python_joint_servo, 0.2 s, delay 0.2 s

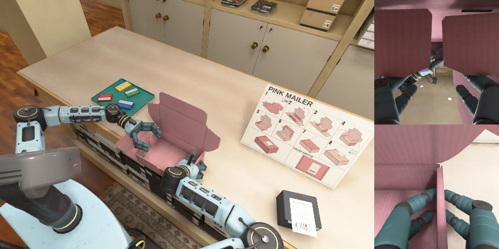R joints 92 47 -98 137 -144 85 3, 473 -108 940, 76 2 -65, 3 -100 1, 4, tips 20 -5 131, 19 15 129, -19 15 128, -19 -13 127. L joints 89 71 -101 111 -11 45 -4, 437 98 992, 4 -98 -21, 100 4 1, 68, tips 18 43 131, 19 -41 131, -19 -41 131, -19 41 131. Torso joints 617. Base. Camera 78 -310 1701, 55 36 -75, 56 -83 2
right.servo_j([1.610, 0.821, -1.715, 2.391, -2.509, 1.488, 0.049])
right.gripper.move(0.004)
right.move_thumb(0.020, -0.005, 0.131)
right.move_index(0.019, 0.015, 0.129)
right.move_middle(-0.019, 0.015, 0.128)
right.move_ring(-0.019, -0.013, 0.127)
left.servo_j([1.546, 1.231, -1.763, 1.943, -0.198, 0.792, -0.073])
left.gripper.move(0.068)
left.move_thumb(0.018, 0.043, 0.131)
left.move_index(0.019, -0.041, 0.131)
left.move_middle(-0.019, -0.041, 0.131)
left.move_ring(-0.019, 0.041, 0.131)
torso.move(0.617)
base.move(0.000, 0.000, 0.000)

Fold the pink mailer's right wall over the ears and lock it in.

right.servo_j([1.594, 0.833, -1.750, 2.392, -2.564, 1.466, 0.072])
right.gripper.move(0.000)
right.move_thumb(0.019, 0.009, 0.125)
right.move_index(0.019, 0.005, 0.125)
right.move_middle(-0.019, 0.013, 0.127)
right.move_ring(-0.019, -0.014, 0.128)
left.servo_j([1.547, 1.224, -1.763, 1.937, -0.195, 0.793, -0.067])
left.gripper.move(0.067)
left.move_thumb(0.018, 0.042, 0.131)
torso.move(0.615)
